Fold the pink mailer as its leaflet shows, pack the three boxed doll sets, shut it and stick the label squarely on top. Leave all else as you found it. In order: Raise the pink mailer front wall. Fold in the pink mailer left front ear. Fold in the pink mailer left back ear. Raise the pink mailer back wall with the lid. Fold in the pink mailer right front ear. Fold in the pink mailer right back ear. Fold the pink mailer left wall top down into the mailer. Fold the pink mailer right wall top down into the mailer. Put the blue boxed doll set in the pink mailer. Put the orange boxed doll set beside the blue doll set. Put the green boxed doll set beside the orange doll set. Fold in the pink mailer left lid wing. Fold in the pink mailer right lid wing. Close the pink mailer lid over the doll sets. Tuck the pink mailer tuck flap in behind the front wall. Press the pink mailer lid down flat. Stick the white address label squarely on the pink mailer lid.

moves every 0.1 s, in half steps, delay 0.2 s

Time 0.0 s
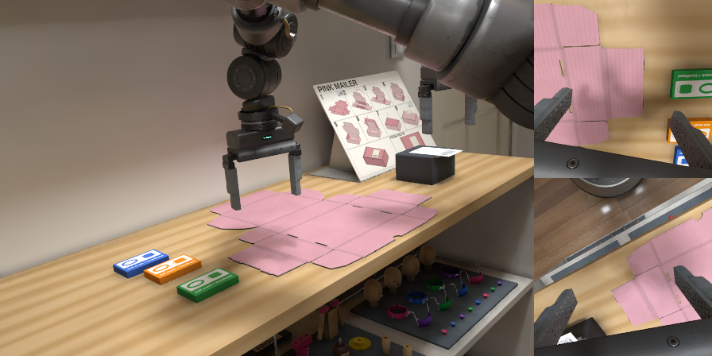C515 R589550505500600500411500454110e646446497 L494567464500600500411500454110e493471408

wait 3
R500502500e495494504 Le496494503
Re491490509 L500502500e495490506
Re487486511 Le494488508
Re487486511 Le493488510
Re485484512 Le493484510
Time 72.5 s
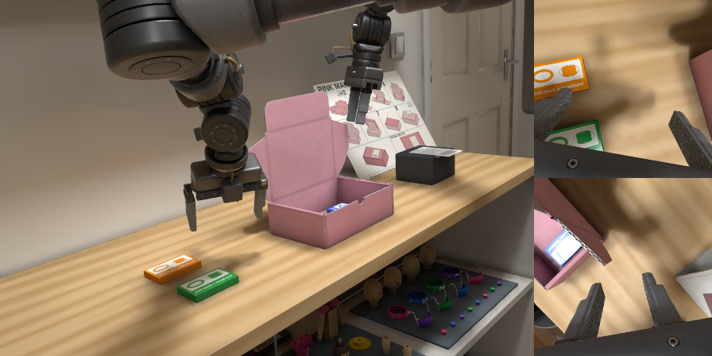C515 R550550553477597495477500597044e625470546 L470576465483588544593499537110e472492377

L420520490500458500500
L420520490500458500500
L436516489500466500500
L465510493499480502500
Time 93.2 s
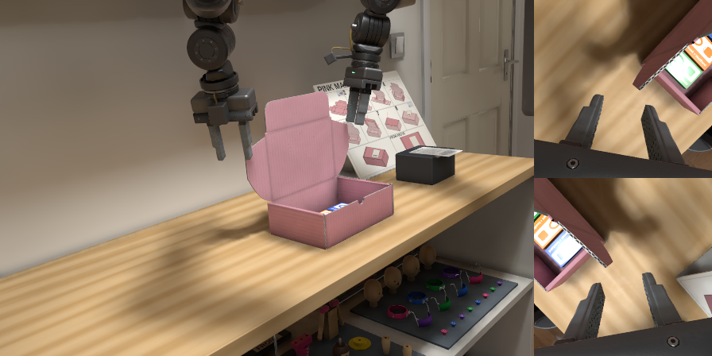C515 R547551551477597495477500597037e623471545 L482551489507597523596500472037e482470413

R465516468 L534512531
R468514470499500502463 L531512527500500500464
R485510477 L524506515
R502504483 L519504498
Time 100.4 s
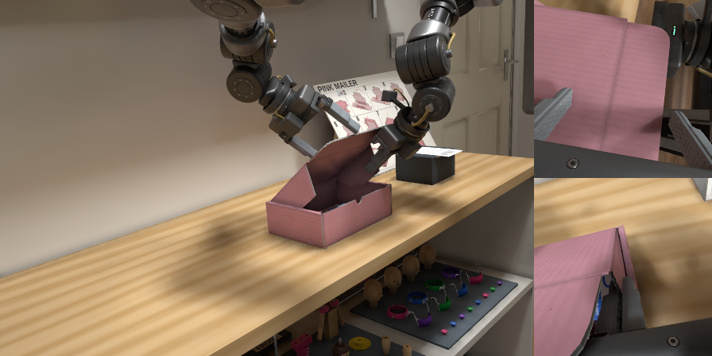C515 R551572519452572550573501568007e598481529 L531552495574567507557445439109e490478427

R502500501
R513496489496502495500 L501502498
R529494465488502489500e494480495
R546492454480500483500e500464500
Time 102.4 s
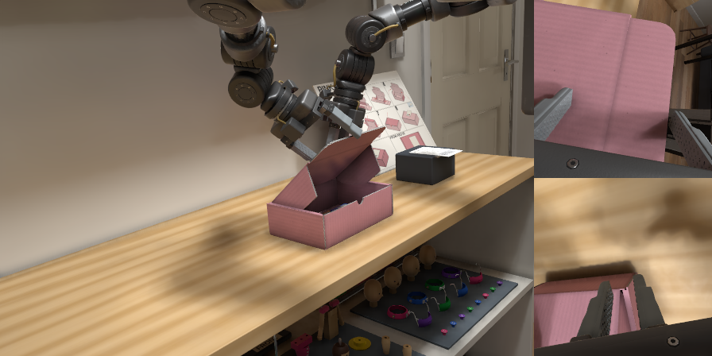C515 R529570544470595489568529568039e607481536 L531553495574567507557444439109e489478426

R411522427496500498535
R431536433496500498500
R464560448498500499500
R497568462
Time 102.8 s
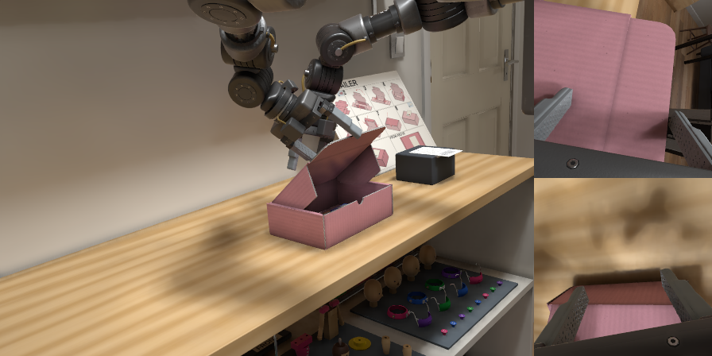C515 R512574531472595485568531567088e588488519 L531553495574567507557444439110e489478427

R515554472
R517528480
R511512488
R505502496
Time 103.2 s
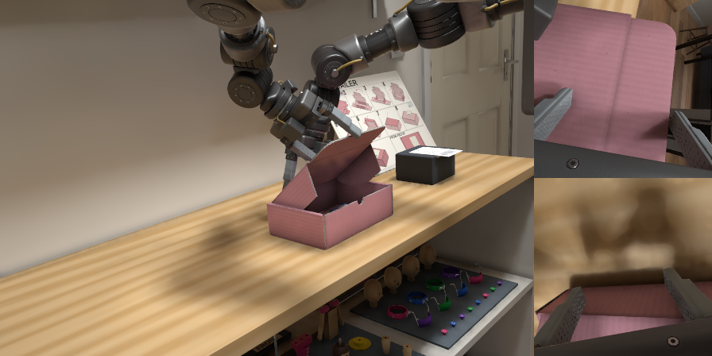C515 R513585525472595485568531567088e589495518 L531553495574567507557444439110e489478426

hold
hold
hold
hold
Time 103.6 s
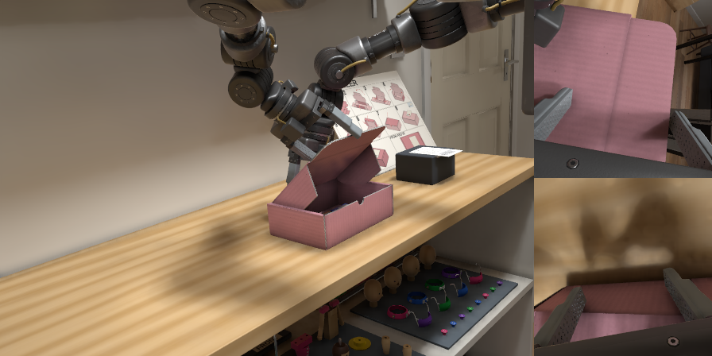C515 R513585524472595485568531567088e590495519 L531553495574567507557444439110e489478427

R502498501
hold
R502498501
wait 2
R501500498 L499508502502498501500
R500500496500498500500 L499516502506498505500
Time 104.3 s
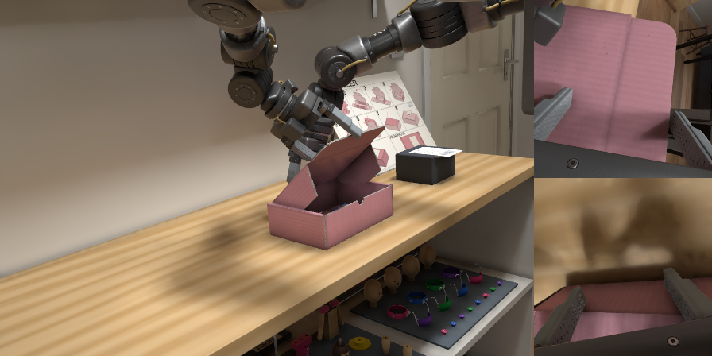C515 R514585525472595485568531567088e590494520 L531553495574567507557444439110e489478427

R500500496 L501524498513498514500
R500500496500496500500 L505526496520498522500
L505530494525498526500
L505534494527500530500
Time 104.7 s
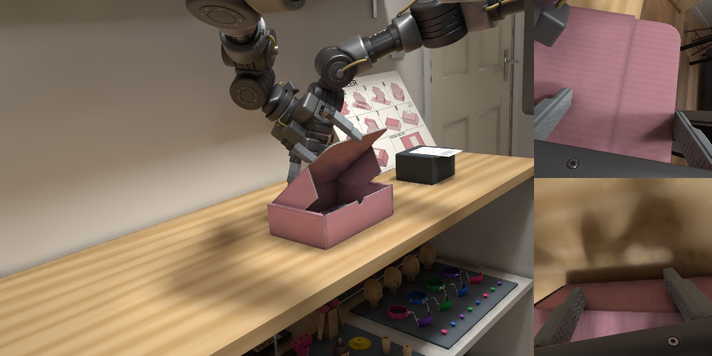C515 R514585524472595485567531568088e590494520 L532556495570571512560451437110e487479423

L505538494528500533500
L502538496526500533500
L501534498524500537500e497488494
L497530501520500540496
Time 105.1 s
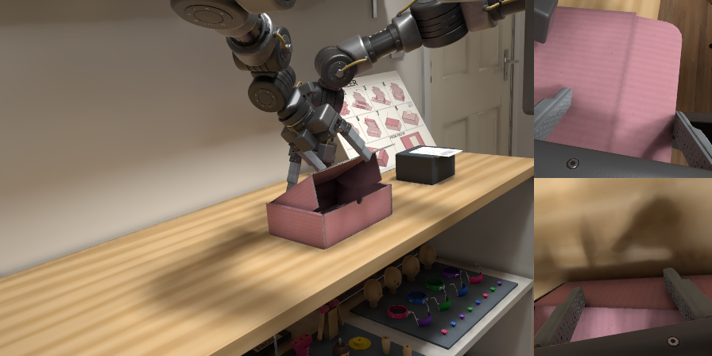C515 R514584524472595485566531568088e590494520 L534562492555579525567475430110e484479418

L495524504519500541500
L494520508518498543489
L487518516515496546500
L480516521512494547491
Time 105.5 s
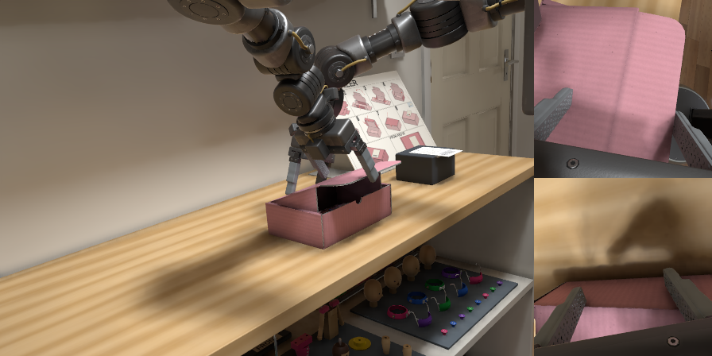C515 R513584525471595486567530568088e590494520 L535567491536587534569500427102e485476419

L476514528508492542500
L470516532504492536492
L468518535502492526500
L467524533499494515490
